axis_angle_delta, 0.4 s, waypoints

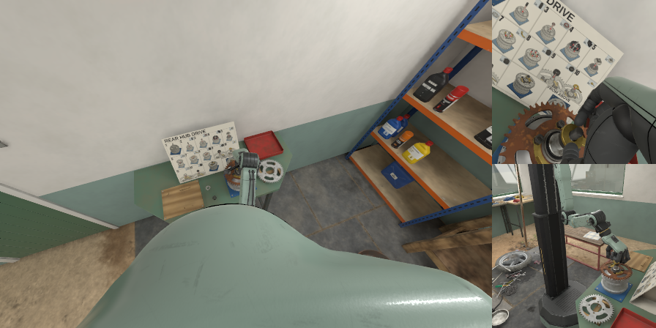R 584 -99 186, 0 0 -100, 100 2 0, 17, tips 22 30 129, 23 80 131, 8 52 83, -13 48 74. Base. Head -14 58. Camera 97 -17 993, 52 -13 -84, -24 -97 0

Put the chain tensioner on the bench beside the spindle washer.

position: 0.0 0.0 1.4; gripper: 0.2; thumb: 0.0 0.7 -0.3; index: 0.1 -0.8 -0.4; middle: 0.0 0.0 -0.5; ring: 0.0 0.1 -0.4
